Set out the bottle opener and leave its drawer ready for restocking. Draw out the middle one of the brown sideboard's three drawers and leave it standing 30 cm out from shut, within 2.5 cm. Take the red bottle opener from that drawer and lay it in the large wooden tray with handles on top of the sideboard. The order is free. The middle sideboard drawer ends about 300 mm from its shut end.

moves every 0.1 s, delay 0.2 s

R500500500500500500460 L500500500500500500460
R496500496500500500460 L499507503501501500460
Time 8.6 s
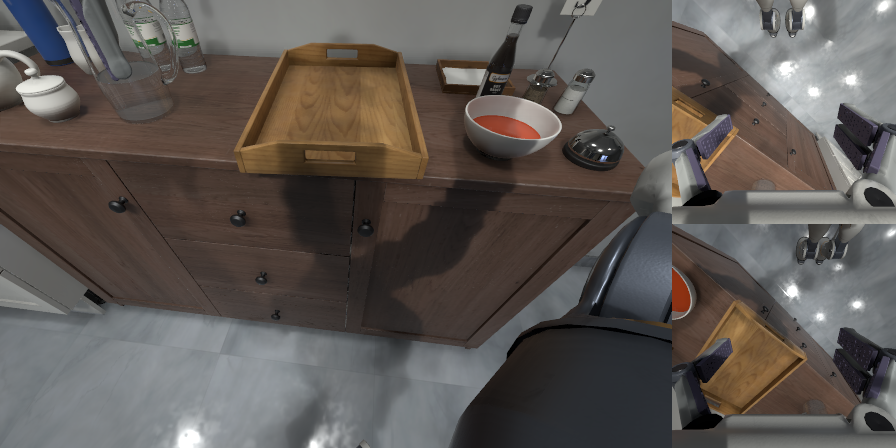C549 R503511325500600500420500440120e563483312 L450519290500600500420500440120e423478231

R489500489500500500460 L498518508503504499460
R480500481 L497533515506506499500
R473500475500500500460e481491496 L495544520508508499500
R470500471500500500460e476494499 L495550523509510499460
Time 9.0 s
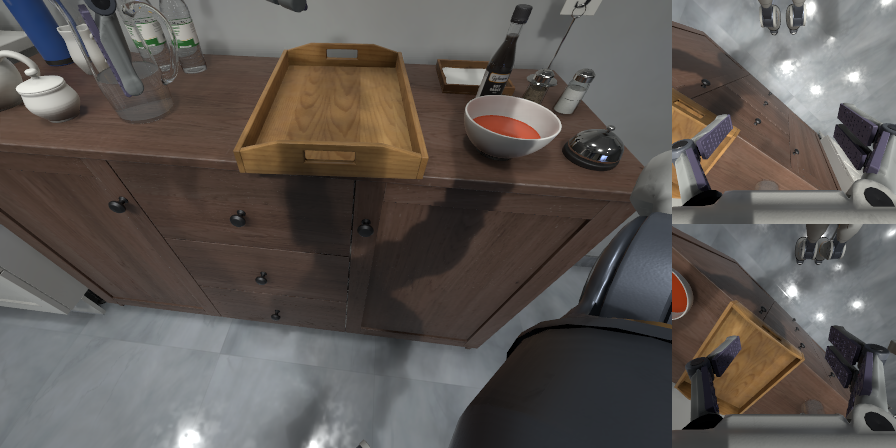C549 R499511321500600500420500440080e560481311 L450526294501600504418503443114e420480231

R469500470499500500460e474494499 L495552524510511498460
R471500472499500501473e476492495 L494552525511511498477e479526508
R474500475e479491492 L494551525511511498500e481527509
R480501480e483494494 L494553526511511498500e483530510
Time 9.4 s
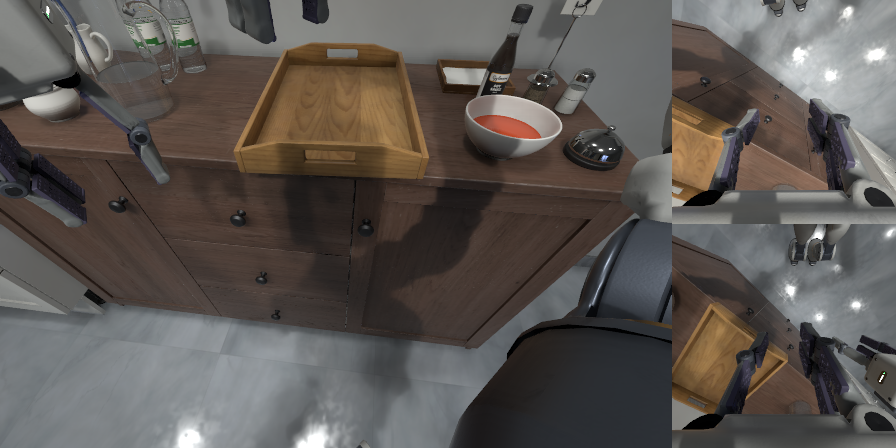C549 R487511309501600500420501440038e550477310 L448547303504599516410511457050e413488235

R485500485 L494551528512512498500e485529510
R491500491 L495550529512512498500e488532511
L494550529511512498500e489535512
L493548530510511497500e491538512
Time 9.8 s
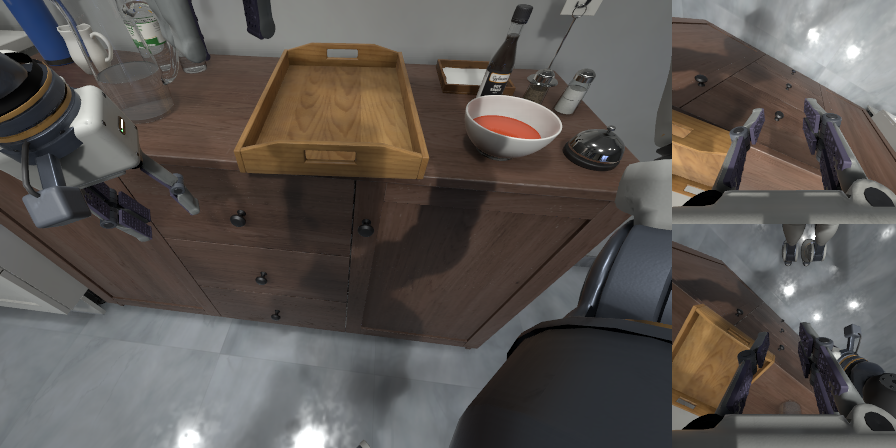C549 R480511303500600500420500440038e544475307 L446568314511595529405519474050e407501240

L493551531509510496500e493544514
L493547533509509496500e498544514
L493548533509509496500e501548514
R500500500 L493547534509509495500
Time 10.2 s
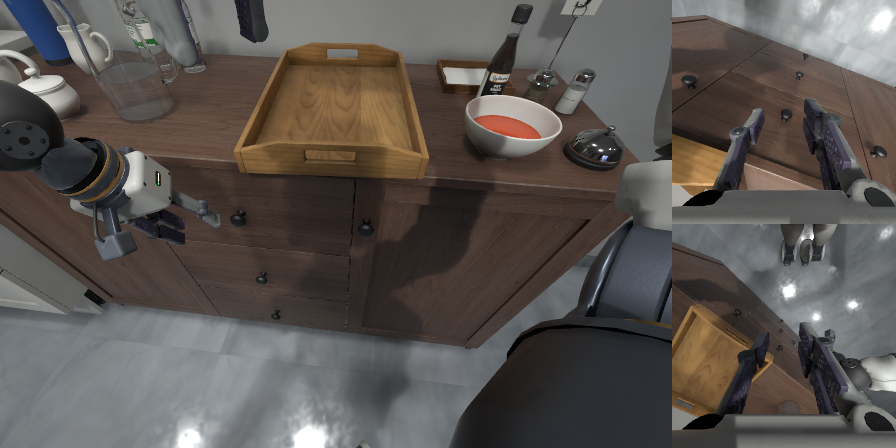C549 R480511303500600500420500440038e544475307 L444588327521590537404526491050e405518246

L492547536509510495500
L492541534509509496500
L493533528508507497500
L495522518506505498500
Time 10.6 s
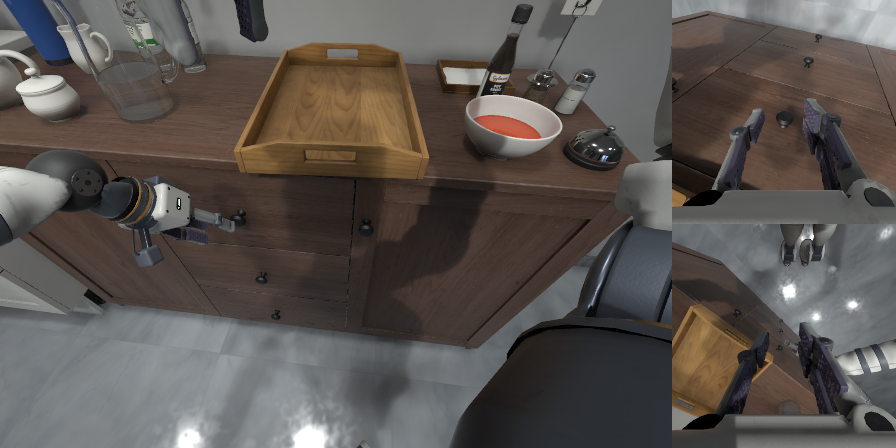C549 R480511303500600500420500440038e544475307 L441606340533584543406533508050e410539252

L497510509
hold
L500500501
hold
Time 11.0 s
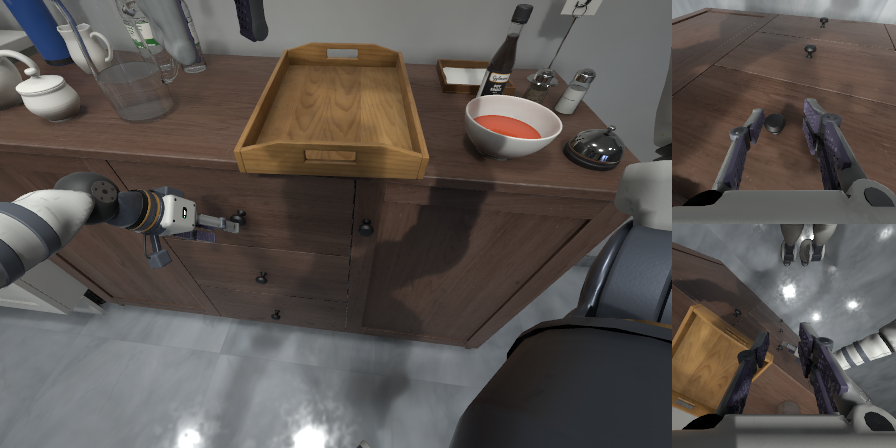C549 R480511303500600500420500440038e544475307 L440611345537581545407535514050e415546254

L500501500
R499505501500500499500e499500497 L500506500499500500500
R498511502499500499500e498505499 L501513499e496503504
R498518502e496518507 L501520498499500499500e491505505
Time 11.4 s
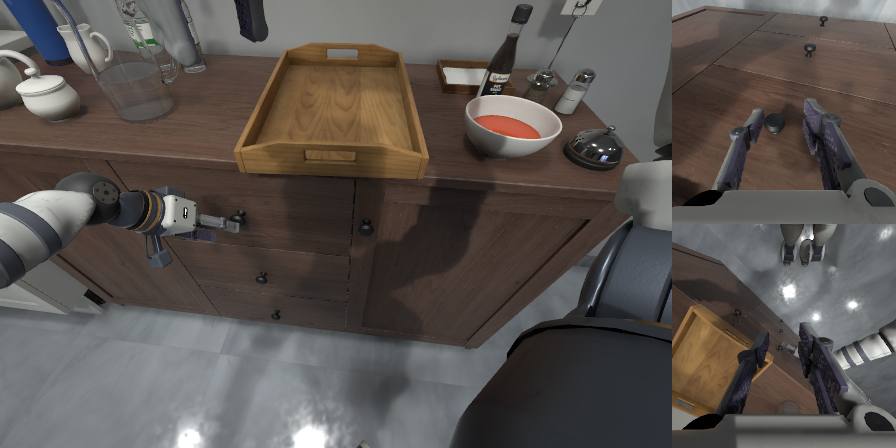C549 R480511303500600500420500440038e544475307 L440612345537581545407534513050e415546254

R499521501e494529516 L500522499e487507506
R500525500500500500500e493537521 L500526500e489512506
R501526500e493538521 L500526501500500500500e492514507
R500524500e493535517 L499523501e493513505
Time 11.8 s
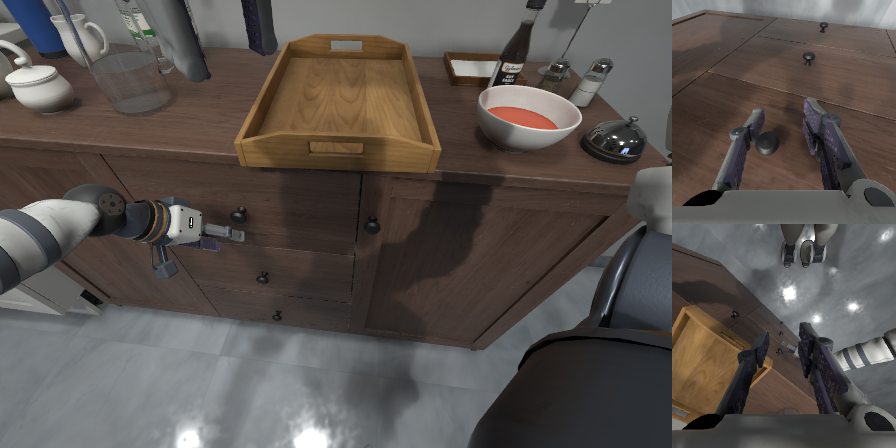C549 R483512299501600499420500440038e546477308 L444614340537581544407536513050e414542252

R500522500e492533513 L500521500e493513504
R500522499e493531511 L499520500e494513504
R500523500499500499500e493530510 L500520500e495514503
R498526503498500498500e493528509 L500519501e496514503
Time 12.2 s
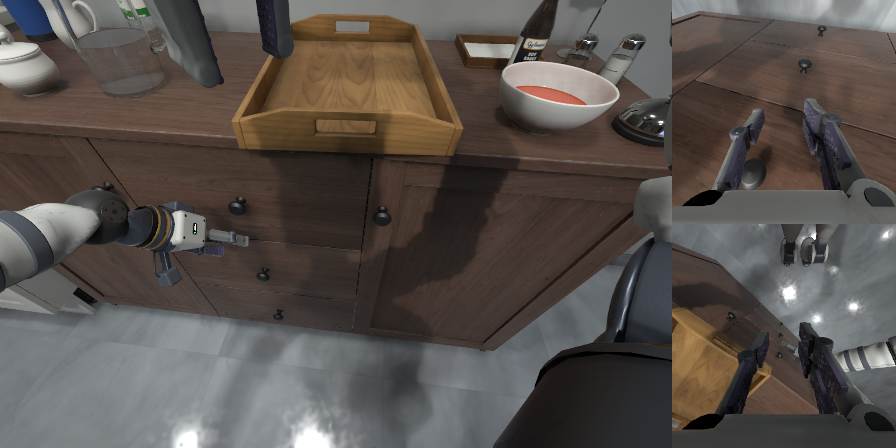C549 R485511296501600499420500440038e546480311 L446612336537582544407536513050e414537251

R496530505497500497500e493528509 L500521500e497515503
R496528505497500498500e494526508 L500519501e498514503
R497526504498500498500e495525506 L500519501e498514503
R497526504498500498500e495526506 L500520501e498515503
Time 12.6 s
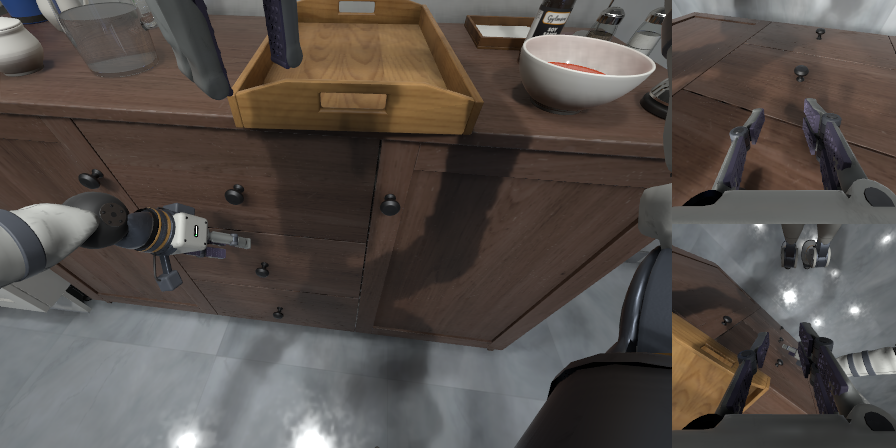C549 R486513295503600496420500440038e545482312 L448611334537581544407536513050e415533250

R497529504497500498500e494527507 L499522500501500501500e498516503
R497528504e495526507 L500521500e498516503
R497526504498500499500e496524506 L499520500e498515503
R497526503498500498500e495524506 L500520500e499516504
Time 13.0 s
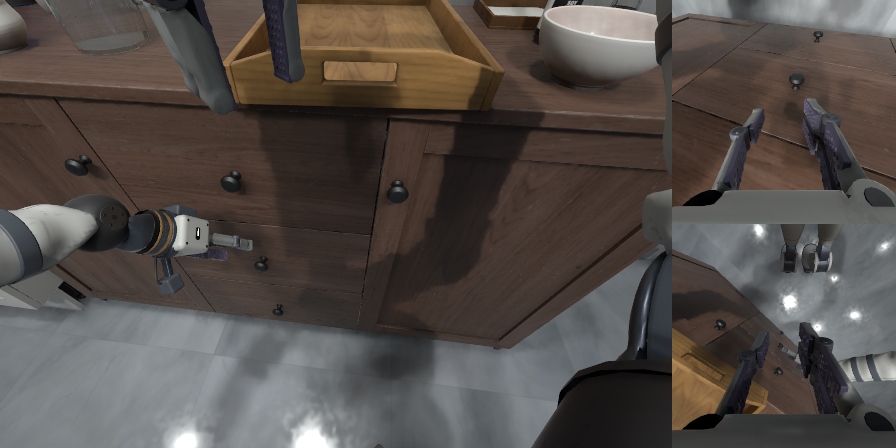C549 R486515295506600492420500440038e544483313 L449611333537581545407535513050e415531249

R497527504498500498500e494525506 L500521501e500516504
R497527504498500498500e495526506 L500522501e499516504
R497528505498500498500e495527506 L500522501e499517504
R496526504498500498500e494526506 L500520500e499514504
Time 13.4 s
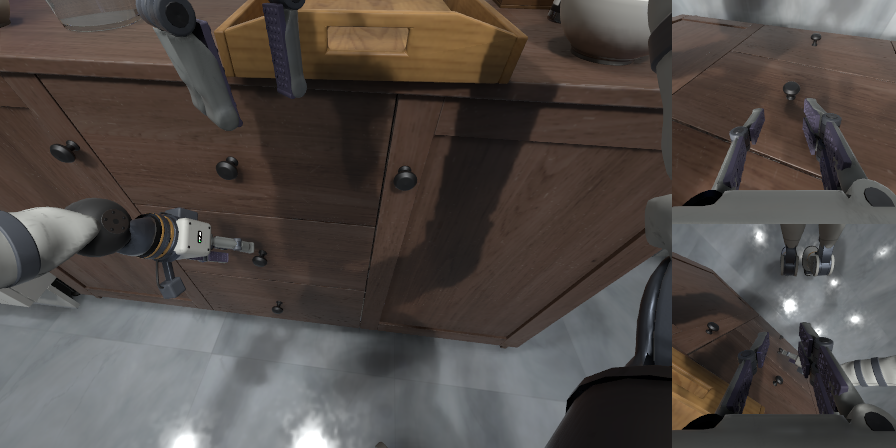C549 R486517295508599489420500440038e543484314 L450610331537581545407535513050e416528249

R497522504498500499500e494524505 L500516500e498510504
R498515502e496518504 L499510500
R499508501
hold
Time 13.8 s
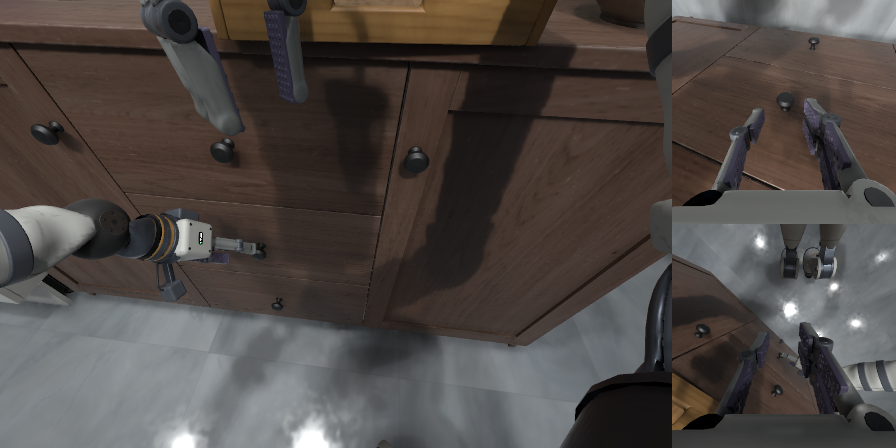C549 R487517294510599487420500440038e543485314 L452608329537581545407535513050e417524249

L501500500500500500500
hold
L500501500
hold
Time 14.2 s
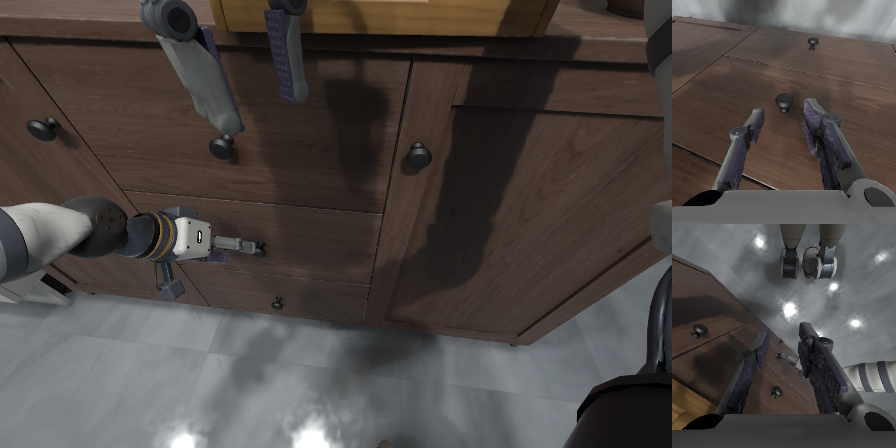C549 R486517294510599487420500440038e543485314 L452608329537581545407534513050e417524249

L502507503
L508522510
L512533515
L513533515500499501500
R500500500 L510524512501499501500
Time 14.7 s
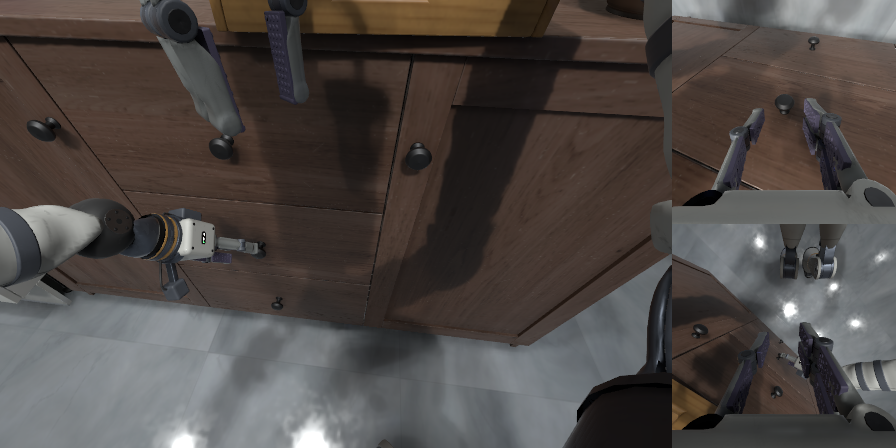C549 R486518294510599487420500440038e543485314 L454613332537581545407535513050e421531252

L507517509
L504511506
L502506503
hold
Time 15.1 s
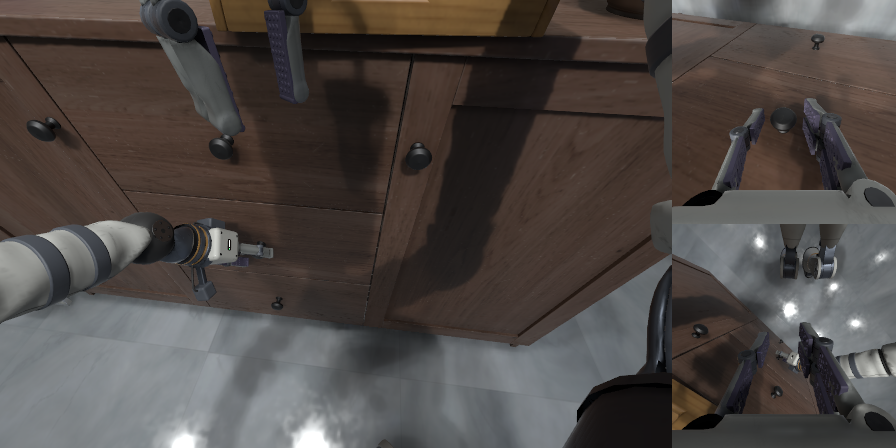C549 R486517294510599487420500440038e543485314 L457622336536581545407534513050e427540254

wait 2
L500500500500500500460
L500500500500500500460
L500500500500500500460
hold
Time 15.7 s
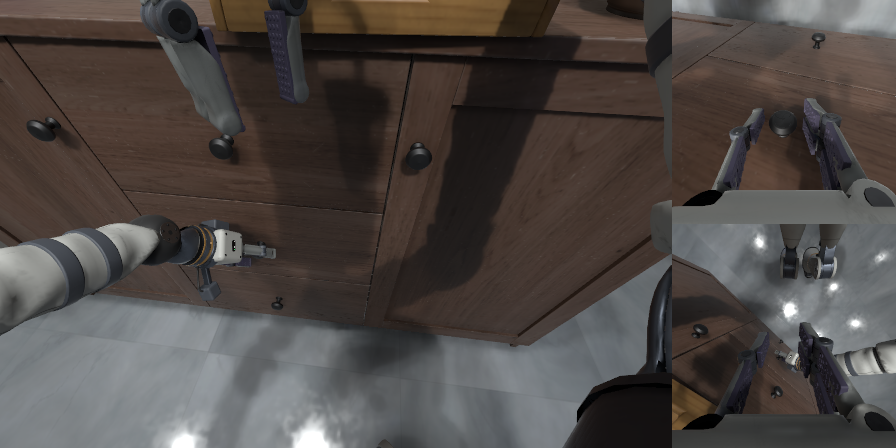C549 R486517294510599487420500440038e543485314 L458623337536581546407534513050e427540254

hold
L500500500500500500460
L499501500500500500490
L499501500500500500490
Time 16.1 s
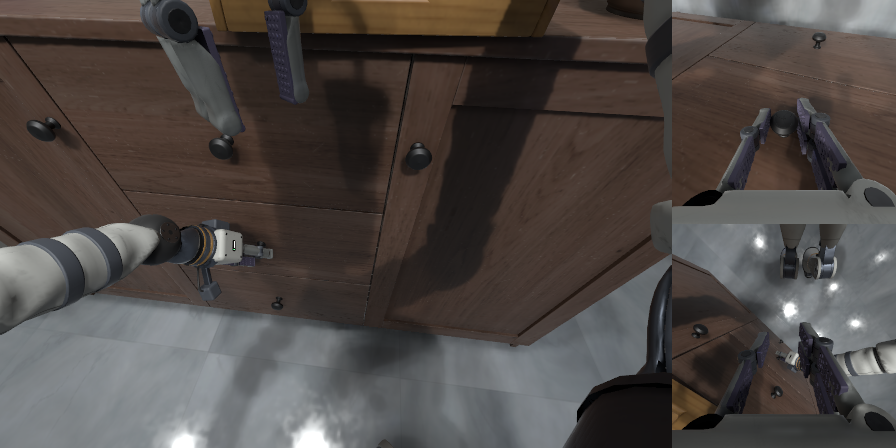C549 R486518294510599487420500440038e543485314 L458623337536581546407534513033e427540254

L498501497500500500490
L498501491
L496501480
L494501466
L493501455
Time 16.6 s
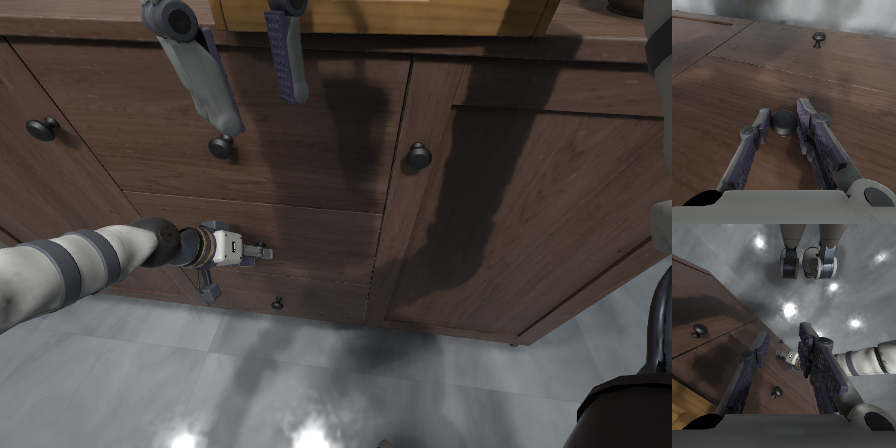C549 R486518294510599487420500440038e543485314 L458623335536581547407534513033e425538253

L492501447
L491501442
L491501440
L491501441
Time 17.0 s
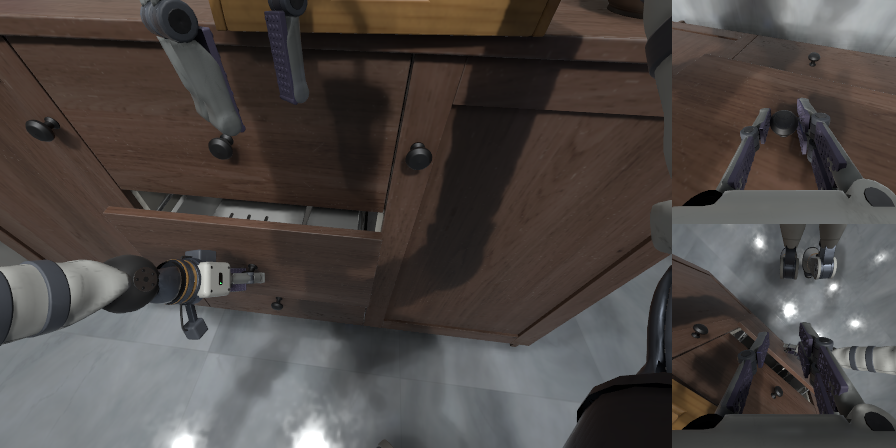C549 R486518294510599487420500440038e543485314 L455623317535580548407534513033e416526248

L491501441
L491501442
L491501441
L491501442
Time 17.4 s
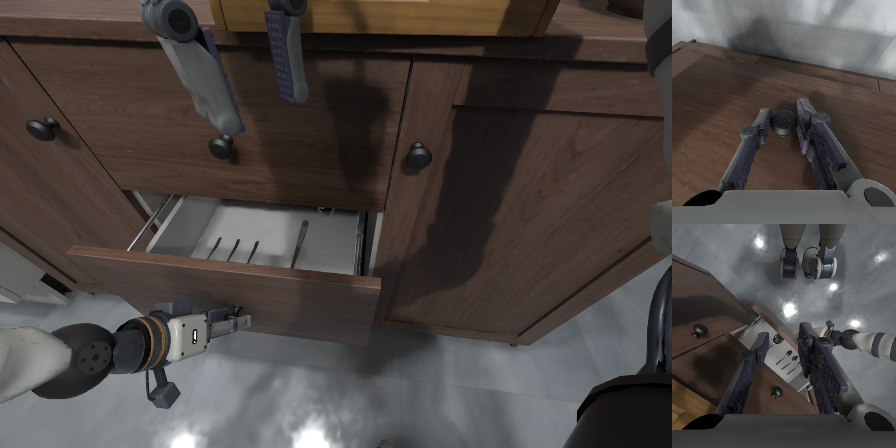C549 R486518294510599487420500440038e542485314 L452623295536580548407534513033e410518242

L491501442
L491501444
L492501450
L493501459
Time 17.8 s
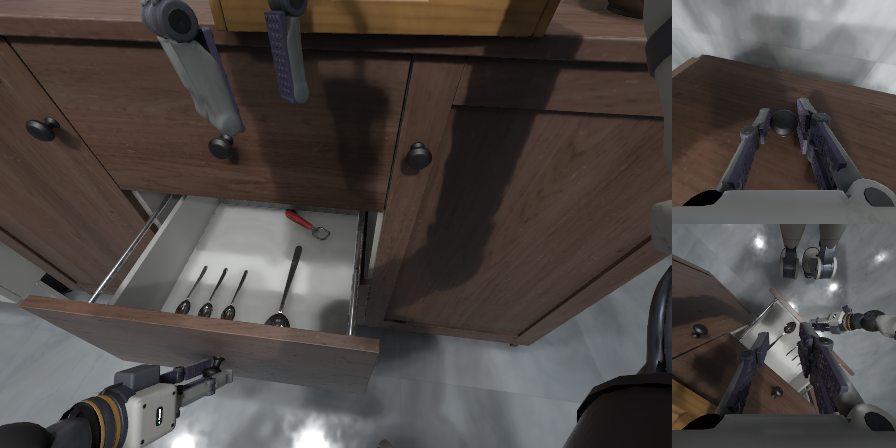C549 R486518294510599487420500440038e543485314 L449623274536580548407533513033e405514235

L495501469
L496501478
L497501487
hold
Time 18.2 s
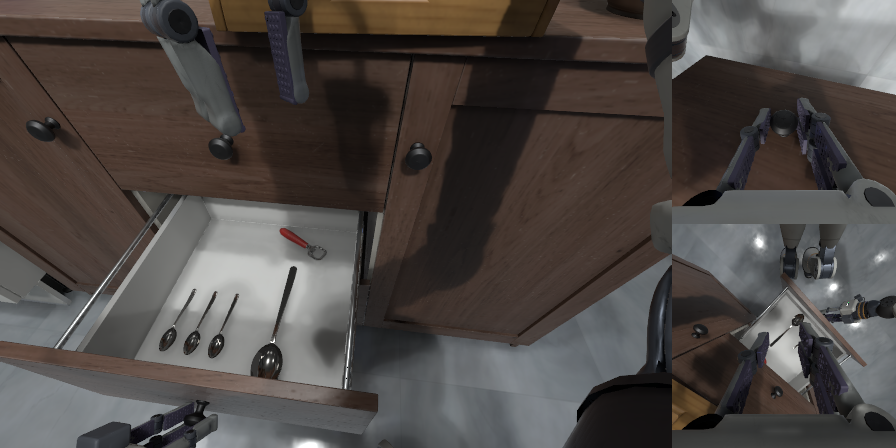C549 R486518294510599487420500440038e543485314 L448623262536580547407533513033e401514230

L498501494
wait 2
L497501490
L497501485
L496501481
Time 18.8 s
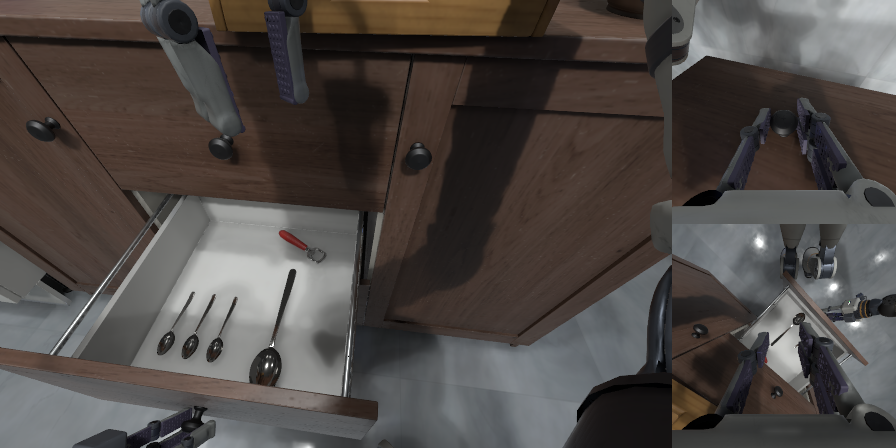C549 R486518294510599487420500440038e542485314 L447623262536581547407534513033e401514229

L497501482
L497501486
hold
hold
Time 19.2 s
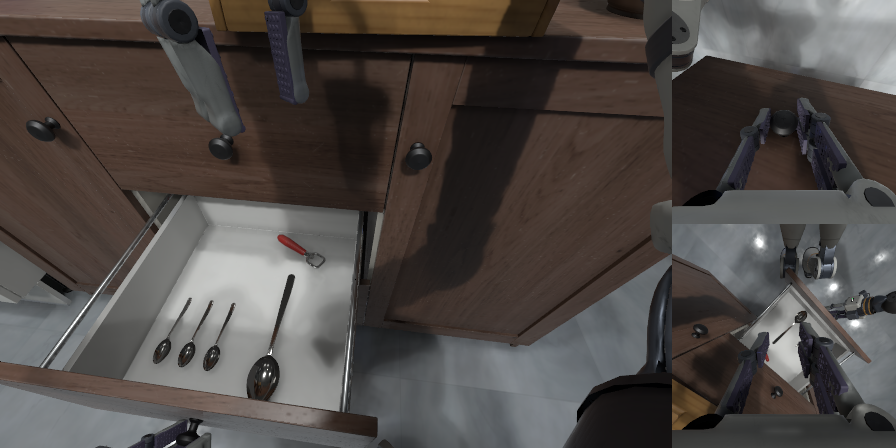C549 R486518294510599487420500440038e542485314 L447623257536581547407534513033e399514227

hold
hold
R500501500 L498502494
Re501497500 Le498500497
Re501495501 Le498500497
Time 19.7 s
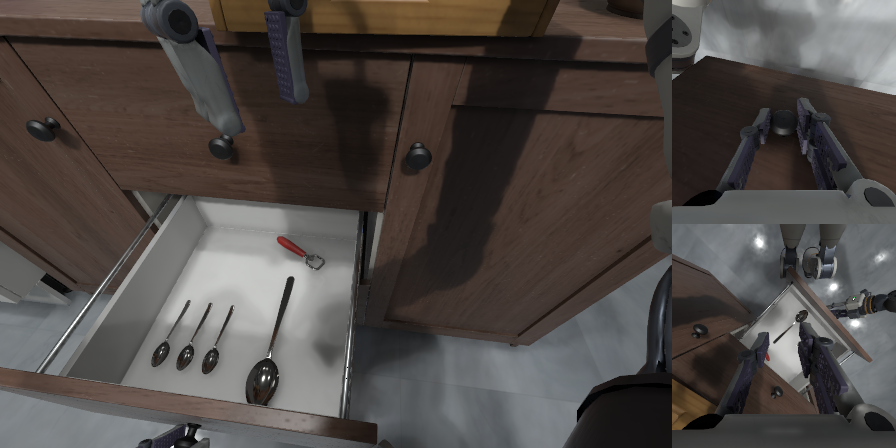C549 R487518294510599487420500440038e543485314 L447623257536581547407534513033e399514227

Re501493501 Le499500498
Re502492502 Le499500497
Re502490502 Le499500497
Re503488502 L498503494e499500497
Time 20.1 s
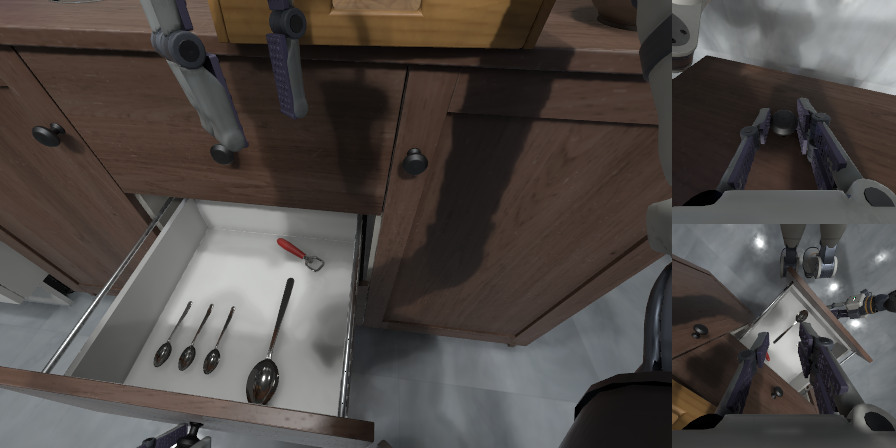C549 R486522295510599487420500440038e543487315 L446627258536581547407534513033e398518228

R499501500e503488502 Le500500497
Re503487502 Le500500497
Re503487502 Le501499497
Re503487502 Le501499497
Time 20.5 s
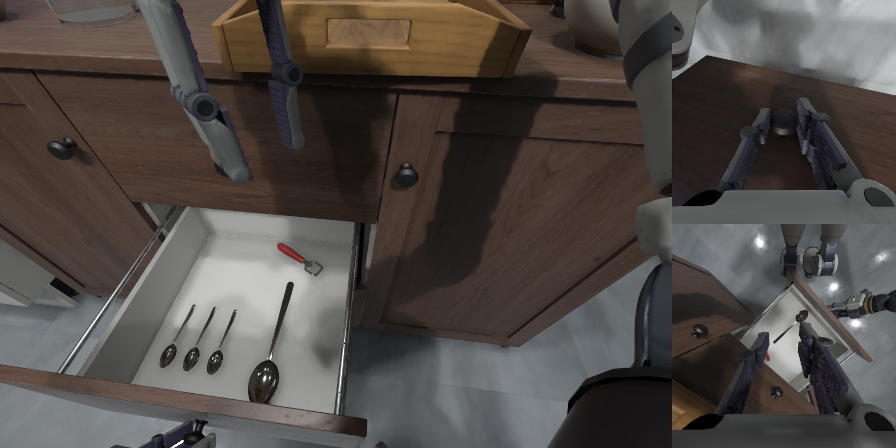C549 R484530297510599487420500440038e543490318 L445635259536581547407534513033e398526229

Re502487502 Le501499496
Re502486502 Le502499496
Re502485502 Le503499496
R500500500e502485502 Le503499495
